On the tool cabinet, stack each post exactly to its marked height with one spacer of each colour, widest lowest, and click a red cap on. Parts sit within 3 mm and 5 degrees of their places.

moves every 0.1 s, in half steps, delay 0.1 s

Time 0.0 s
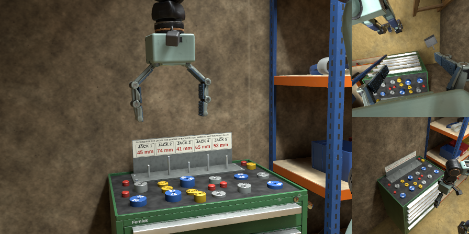C508 R499528431501600500406501466138e574465386

hold
B504500499
B513501496
B526502493
B539502490
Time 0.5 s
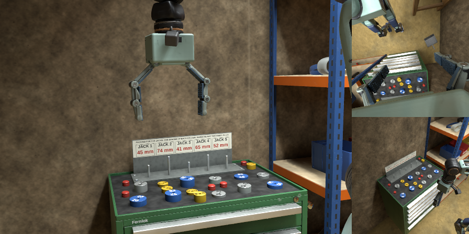C508 R498527436501600501406501467138e573465391

B550502487
B558503485
B562503484
B563503483
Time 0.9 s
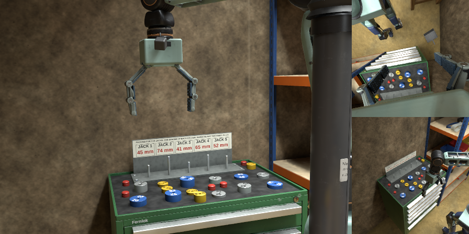C508 R491528466501600500404501472138e564465413

B562503483
B559503484
B550502487
B541502489
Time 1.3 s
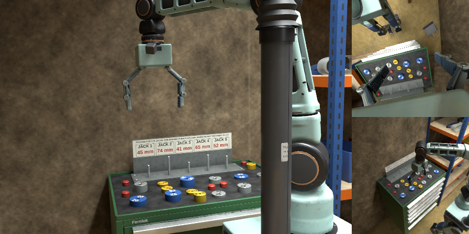C508 R486528494501600500403501476138e556465438

B530501492
B518501495
hold
hold
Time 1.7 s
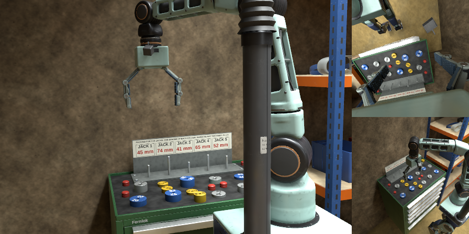C508 R485528501501600500403501477138e554465447

hold
hold
hold
hold
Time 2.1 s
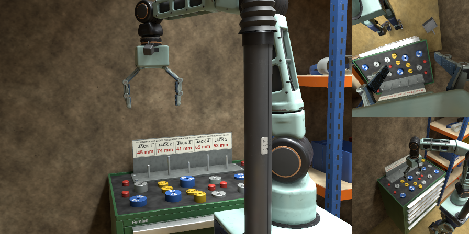C508 R485528500501600500403501477138e554465447

R496522505501498502500
R488546511503494501500
R481570519505490502500
R476588522506486503460
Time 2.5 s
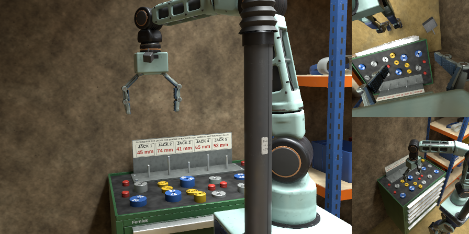C508 R482539503500600503404501472138e553465448

R477594524507482505460
R477594524507480505460
R476596522509480504460
R474598523510480506460
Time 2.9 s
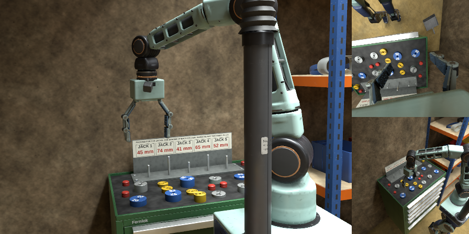C508 R477558508497600507409500460103e547466451

R475594525510480506466
R475594525510480506500
R475596525510480506500
R475594525507482505500
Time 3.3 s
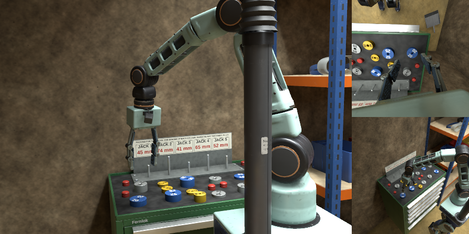C508 R472578513492599513416500446069e539469456

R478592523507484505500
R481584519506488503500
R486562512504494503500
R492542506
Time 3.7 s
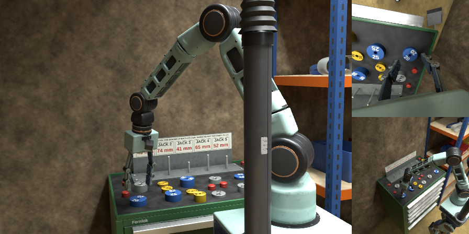C508 R467597518489598515421500439069e530474462

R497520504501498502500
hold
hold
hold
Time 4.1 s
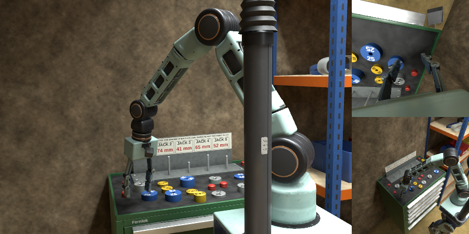C508 R467599518488598515421500438069e529475463

hold
R511498512500504500500
R521494527500506500500
R533496544500510500500
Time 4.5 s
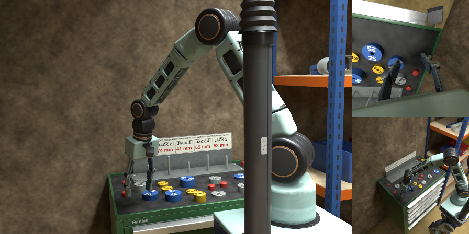C508 R470598522488598516420500441069e530475464

R537502553500512500500
R533506544500510500500
R520506528500506500500
R508504511
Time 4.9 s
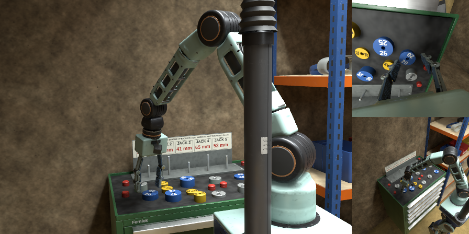C508 R476599529489598516416500446069e531475467

hold
R500500500
hold
R500502500
R502518504
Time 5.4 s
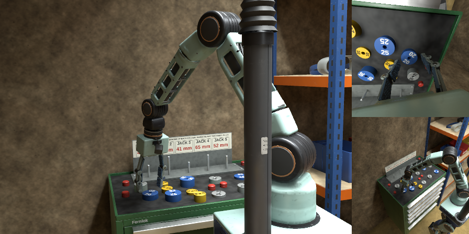C508 R477600530489598517416500446069e531476468

R503534505
R502536504
R500528500
R500514500
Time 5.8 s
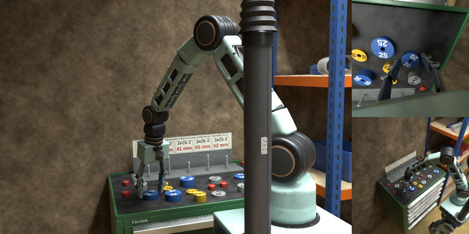C508 R477606531489598516416500446069e529478470

R500504500
hold
R500500500500500500476
R500500500
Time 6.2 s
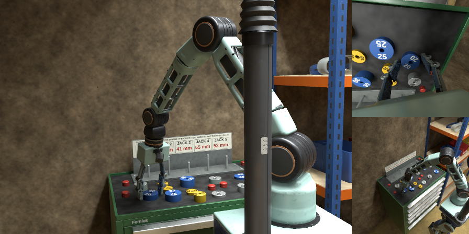C508 R477606531489598516416500446068e528478471

hold
hold
hold
hold
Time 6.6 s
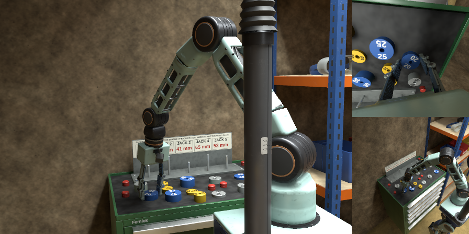C508 R477606531489598516416500446057e528478471

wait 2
R498480505
R497458515
R494444544501504502500
R494444569501506502500e498506513
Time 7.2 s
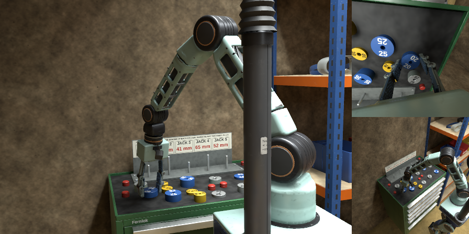C508 R476600535489598517415500447057e530477471

R492456586500508500500e487518527
R490466592502508499500
R490470596503510501500
R490470596503510501500
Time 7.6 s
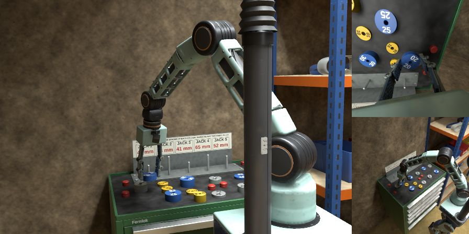C508 R475592552491598517413500451057e527483478

R492470595503508501500
R491472593501508502500
R490476592501508502500
R492484582503506501500
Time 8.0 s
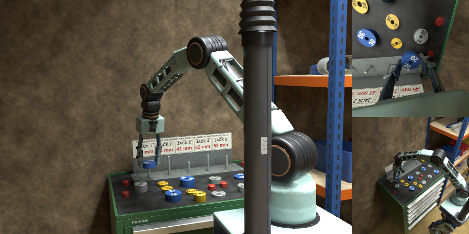C508 R473587572492598517409500458057e523493491

R494498556504504503500
R496508531
R498508513503502501500
hold
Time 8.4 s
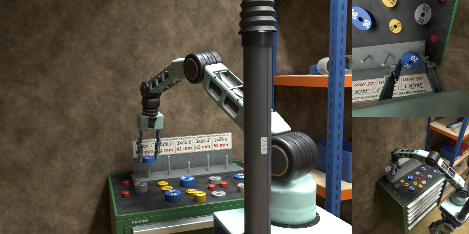C508 R472588583492598518408500460057e522500496

hold
hold
hold
hold
R500508500
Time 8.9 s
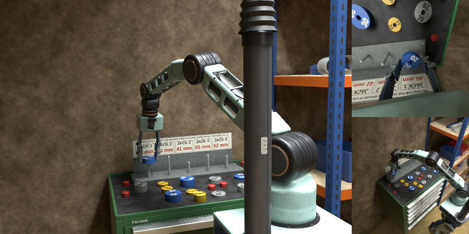C508 R472588583492598518408500460057e522500496

R500518500
R500528500
R501532497
R499544498
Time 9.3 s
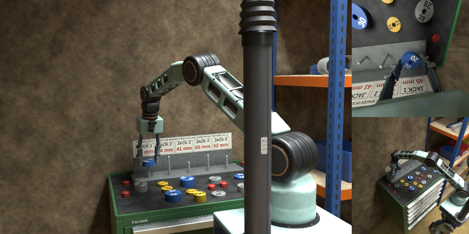C508 R472592583492598518408500460057e521501497

R500556500
R500546500
R500532500500500500513
hold
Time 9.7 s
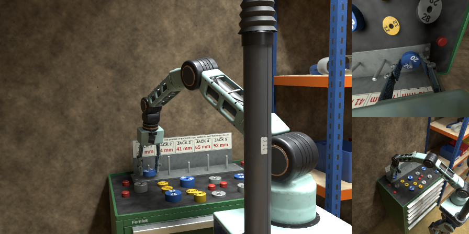C508 R472604583492598519408500460058e520504499

R501504497
hold
hold
hold
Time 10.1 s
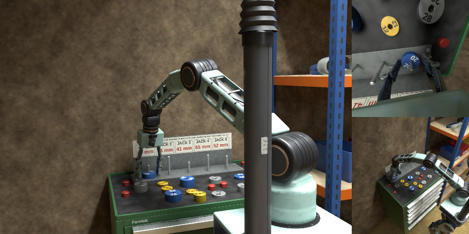C508 R472604583492598518408500460070e520504499

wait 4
R502478499
R508454494
R529444473
R552450454
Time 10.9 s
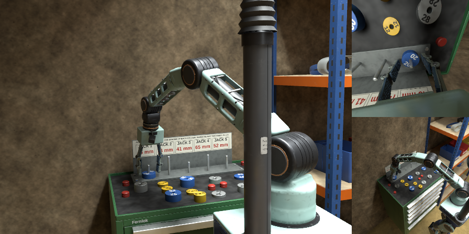C508 R475597580492598518408500460070e522499495

R571466442
R582486438
R590498440499502498500
R591504446
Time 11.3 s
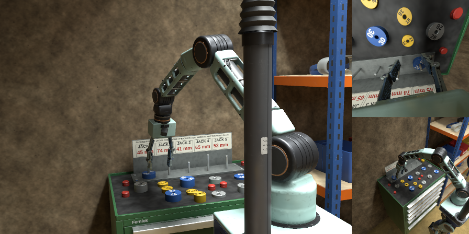C508 R492592567492598519408500461070e533483484

R593510457
R591514467497502499500
R566518483
R539520493
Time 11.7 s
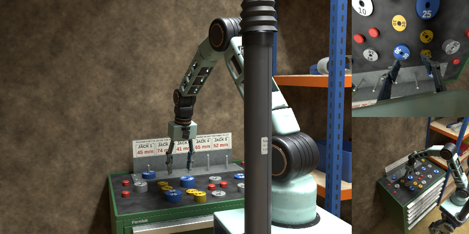C508 R508594560492598519408499462070e542476479

R514514497
hold
hold
hold
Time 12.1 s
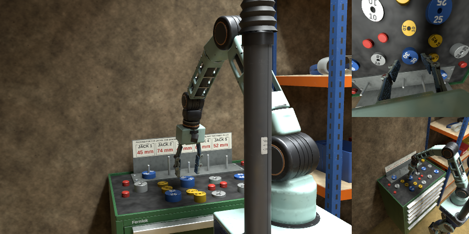C508 R511597559492598518408500462070e543476479

hold
hold
R499514503
R499528503
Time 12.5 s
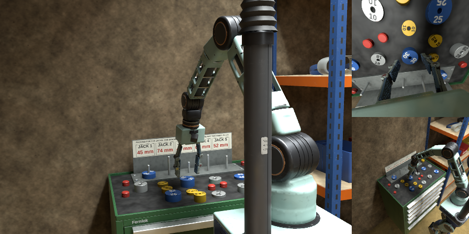C508 R511599560492598518408500462070e542477480

R499536503
R498534501
R500530500
R500518500
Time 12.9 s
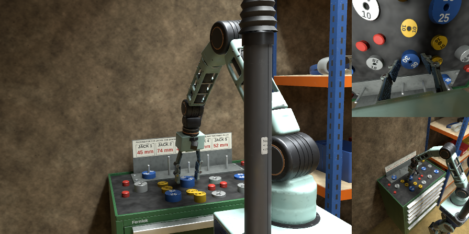C508 R511605560492598518408500462070e541480484

R500508500
hold
hold
R502500499500500500476
